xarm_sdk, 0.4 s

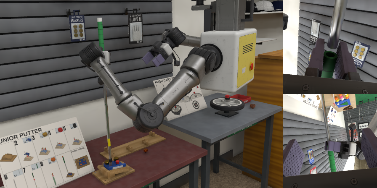R 268 293 564, 37 71 -59, -88 47 0, 94. L 400 478 584, 48 -83 -30, 87 50 0, 20. Base. Camera -487 1378 774, 58 -77 -27, -80 -59 -4
right.set_servo_cartesian([267.7, 293.2, 564.0, 179.6, 53.5, -118.2])
right.set_gripper_position(850)
left.set_servo_cartesian([400.1, 477.6, 584.2, 179.8, 72.3, 119.8])
left.set_gripper_position(184)
base.move(0.0, 0.0, 0.0)

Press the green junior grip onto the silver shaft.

right.set_servo_cartesian([267.8, 293.4, 564.1, 179.6, 53.5, -118.2])
left.set_servo_cartesian([400.1, 477.5, 571.2, 179.9, 72.2, 119.9])
left.set_gripper_position(176)
base.move(0.0, -0.1, 0.0)
